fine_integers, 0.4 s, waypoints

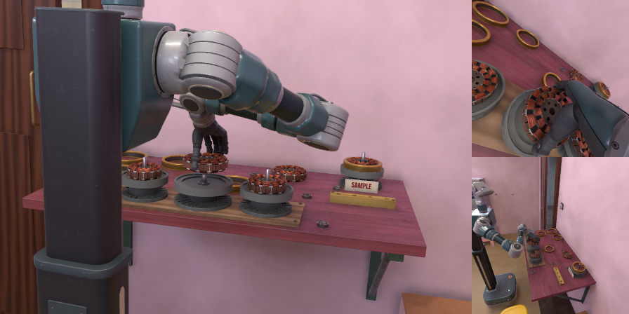R 485 -22 125, 1 1 -100, 100 -4 1, 96, tips 15 -21 119, 21 113 120, 4 113 122, -13 110 120, -28 107 101. Base. Camera -814 -447 478, 94 24 -24, 26 -96 4
48452,-2168,12544,-22602,-21812,-187,9600,1533,-2101,11861,2076,11341,11964,382,11315,12187,-1258,10954,11975,-2811,10657,10080,0,0,0

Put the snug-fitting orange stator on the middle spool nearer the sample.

48189,-1903,10502,-22595,-21820,-147,9600,1133,-201,12261,2005,9821,12429,518,10178,12391,-1058,10154,12275,-2837,10805,9999,-2,2,0
